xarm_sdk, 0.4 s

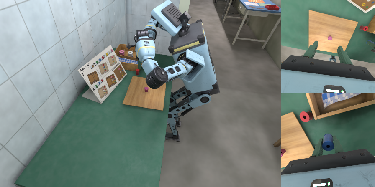R 385 -29 103, -1 1 -100, -1 -100 -1, 31. L 382 286 283, 0 1 -100, 1 -100 -1, 65. Base. Camera 187 1241 912, 14 -72 -68, -97 -22 3
right.set_servo_cartesian([385.3, -29.3, 102.7, -179.5, 0.7, -0.6])
right.set_gripper_position(242)
left.set_servo_cartesian([382.0, 285.8, 282.5, -179.6, -0.2, 0.7])
left.set_gripper_position(499)
base.move(0.0, 0.0, 0.0)

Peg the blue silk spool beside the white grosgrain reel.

right.set_servo_cartesian([411.7, -62.9, 133.2, -179.6, 0.8, -0.6])
right.set_gripper_position(205)
left.set_servo_cartesian([381.9, 285.6, 283.3, -179.6, -0.3, 0.6])
